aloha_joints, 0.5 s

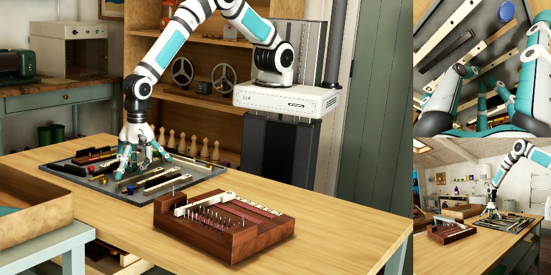R joints 22 48 91 0 41 77, 605 -215 847, 0 0 -100, -15 -99 0, 20, tips 0 -18 147, 111 -36 131, 10 14 146, -11 15 146, -113 -37 129. Torso joints 703. Base. Camera 1815 628 1358, -86 -43 -26, -46 89 5
[0.378, 0.839, 1.583, 0.000, 0.719, 1.345, 0.13, 0.000, -0.018, 0.147, 0.111, -0.036, 0.131, 0.010, 0.014, 0.146, -0.011, 0.015, 0.146, -0.113, -0.037, 0.129, 0.703, 0.000, 0.000, 0.000]

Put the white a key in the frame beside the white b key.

[0.375, 0.876, 1.571, 0.000, 0.694, 1.347, 0.13, 0.000, -0.018, 0.147, 0.114, -0.037, 0.128, 0.010, 0.014, 0.146, -0.011, 0.014, 0.146, -0.113, -0.037, 0.129, 0.703, 0.000, 0.000, 0.000]
